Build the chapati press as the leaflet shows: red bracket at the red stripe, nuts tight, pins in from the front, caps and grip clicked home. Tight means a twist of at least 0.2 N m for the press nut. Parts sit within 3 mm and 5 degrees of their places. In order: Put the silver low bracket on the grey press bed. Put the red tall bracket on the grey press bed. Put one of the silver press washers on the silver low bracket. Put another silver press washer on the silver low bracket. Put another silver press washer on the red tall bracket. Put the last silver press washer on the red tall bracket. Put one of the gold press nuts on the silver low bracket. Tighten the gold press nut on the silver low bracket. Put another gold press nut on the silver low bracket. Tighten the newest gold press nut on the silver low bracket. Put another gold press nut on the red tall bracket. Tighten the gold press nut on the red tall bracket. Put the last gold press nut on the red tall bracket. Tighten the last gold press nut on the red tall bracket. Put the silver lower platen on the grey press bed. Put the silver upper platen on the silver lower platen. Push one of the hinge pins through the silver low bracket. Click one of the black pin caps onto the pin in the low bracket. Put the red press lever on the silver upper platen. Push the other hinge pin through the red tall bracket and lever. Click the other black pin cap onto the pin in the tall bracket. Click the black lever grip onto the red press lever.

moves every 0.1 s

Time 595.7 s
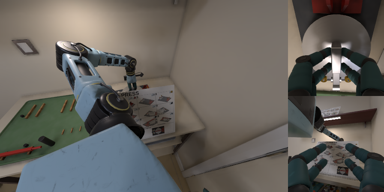C546 R548610242454450573586494550036t519474631i519526631m481526631r481473631e586583149 L477624391499600500530500405013t519515630i519486630m481486630r481515630e435538335 E563546

L500499499
L500500499
L500501498
L499502498
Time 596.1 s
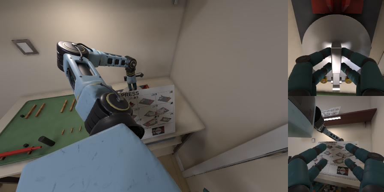C546 R548610242454450573586495550036t519474631i519526631m481526631r481473631e586583149 L477625391499600500530500405013t519515630i519486630m481486630r481515630e435538335 E563546

L499503498
L500503498
L500503498
L500503498
